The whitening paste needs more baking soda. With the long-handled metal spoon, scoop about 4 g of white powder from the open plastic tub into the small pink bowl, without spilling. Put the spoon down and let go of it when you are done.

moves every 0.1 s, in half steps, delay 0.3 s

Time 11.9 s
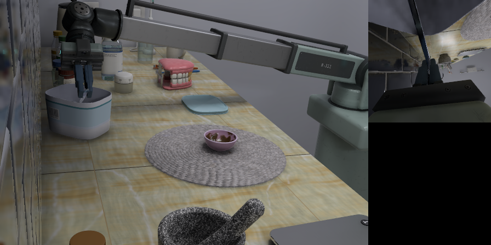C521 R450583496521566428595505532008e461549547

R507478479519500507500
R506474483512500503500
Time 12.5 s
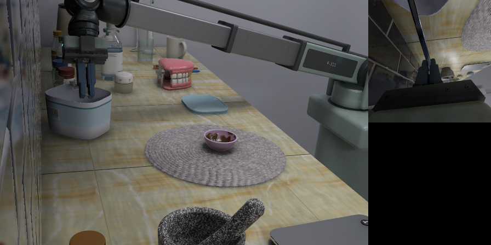C521 R452580490514583447594505533008e465538533

hold
hold
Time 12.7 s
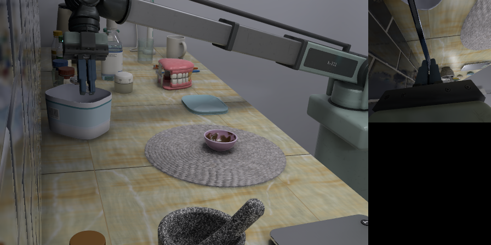C521 R453579489514584447594505533008e465537532

R505500498500502500500
R511498494500504500500
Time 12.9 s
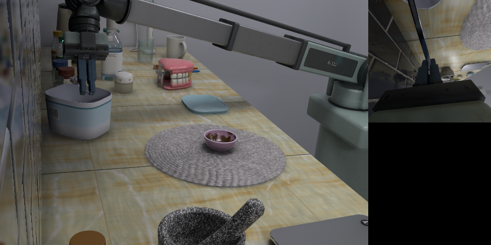C521 R453579489514583447594505533008e465537532

R524496487500508500500
R535496481500512500500
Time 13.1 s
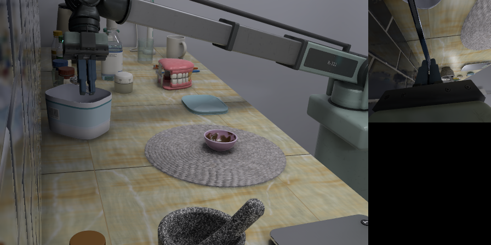C521 R453579489514583447594505533008e466537532

R547496475500514500500
R556494471500516500500
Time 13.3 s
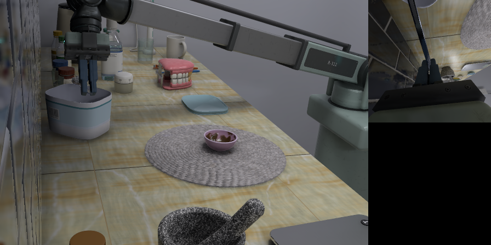C521 R454579488513583446595505531008e469537531

R558494470500518500500
R560496470500520500500
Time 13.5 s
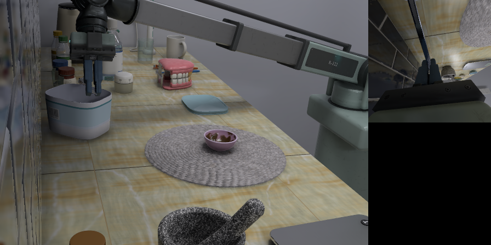C521 R460578485510583446597505525008e475537530

R561500469500520500500
R560502470500520500500
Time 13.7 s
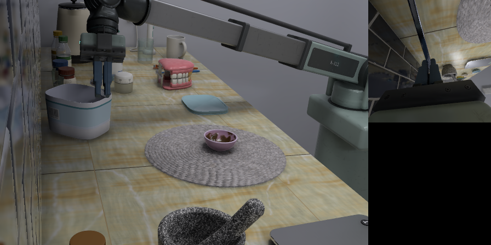C521 R465578483507583445598505521008e482536527

R560504470500518500500
R562506471500518500500
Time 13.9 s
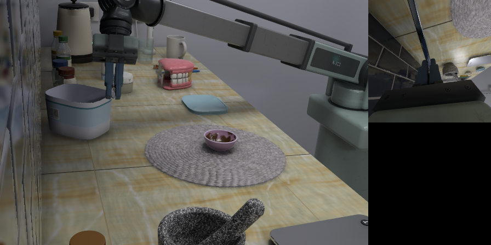C521 R471578480503583445599505513008e491537525

R562510471500520500500
R562512471500520500500
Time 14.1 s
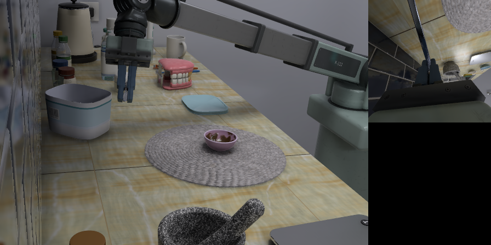C521 R478578476499583445600505506008e499537522

R562514471500520500500
R561516473500518500500
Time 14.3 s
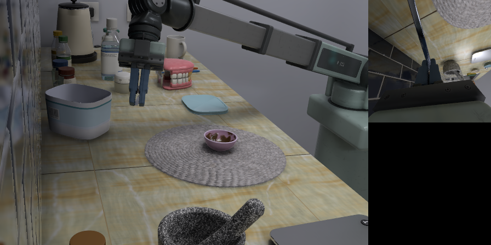C521 R484579473495583445600505499008e508538520

R560518475498518499500
R557518476497518501500
